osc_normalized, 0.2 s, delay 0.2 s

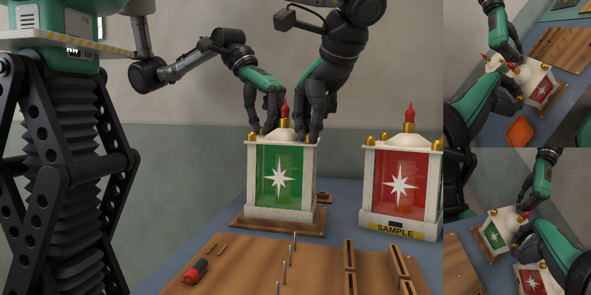R 477 25 973, 0 0 -100, -50 87 0, 9, tips 16 35 124, 24 58 124, 6 59 124, -9 40 58, -21 41 53. L 371 131 974, 1 -1 -100, -93 37 -1, 9, tips 14 -35 124, 23 -59 125, 6 -59 125, -10 -41 57, -21 -40 52. Base. Camera 523 -604 1028, -31 94 -13, 95 31 0

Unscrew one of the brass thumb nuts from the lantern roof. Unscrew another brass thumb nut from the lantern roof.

[-0.003, -0.002, 0.000, 0.000, -0.001, 0.015, 1.00, 0.000, -0.043, 0.017, 0.006, 0.014, 0.006, 0.003, 0.014, 0.012, -0.006, 0.004, -0.004, -0.002, 0.001, 0.000, -0.001, 0.000, -0.003, 0.006, 0.002, 0.015, 1.00, -0.007, 0.045, 0.017, 0.004, -0.019, 0.009, 0.001, -0.018, 0.008, 0.000, 0.000, 0.000, 0.000, 0.000, 0.000, 0.000, 0.000, 0.000]
